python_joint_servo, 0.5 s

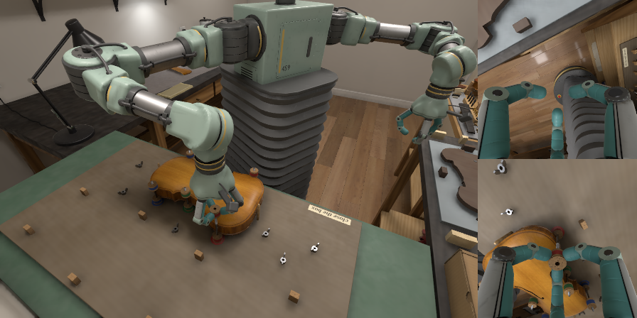R joints 89 86 -101 120 -125 95 -51, 342 -449 940, 0 0 -100, -55 -84 0, 20, tips 0 -18 131, 15 9 131, -16 9 131. L joints 84 52 -89 115 -129 106 -27, 442 251 960, 0 0 -100, 55 -84 0, 38, tips 0 27 133, 23 -14 133, -23 -13 133. Torso joints 413. Base. Camera 676 -598 1392, -66 43 -62, 55 84 0
right.servo_j([1.549, 1.494, -1.757, 2.088, -2.178, 1.664, -0.887])
right.gripper.move(0.020)
right.move_thumb(0.000, -0.018, 0.131)
right.move_index(0.015, 0.009, 0.131)
right.move_middle(-0.016, 0.009, 0.131)
left.servo_j([1.460, 0.908, -1.558, 2.012, -2.257, 1.859, -0.473])
left.gripper.move(0.038)
left.move_thumb(0.000, 0.027, 0.133)
left.move_index(0.023, -0.014, 0.133)
left.move_middle(-0.023, -0.013, 0.133)
torso.move(0.413)
base.move(0.000, 0.000, 0.000)

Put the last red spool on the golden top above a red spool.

right.servo_j([1.501, 1.484, -1.777, 2.075, -2.183, 1.587, -0.850])
right.gripper.move(0.005)
right.move_thumb(0.000, -0.012, 0.127)
right.move_index(0.004, 0.004, 0.125)
right.move_middle(-0.005, 0.003, 0.124)
left.move_index(0.023, -0.013, 0.133)
base.move(0.000, 0.000, 0.001)
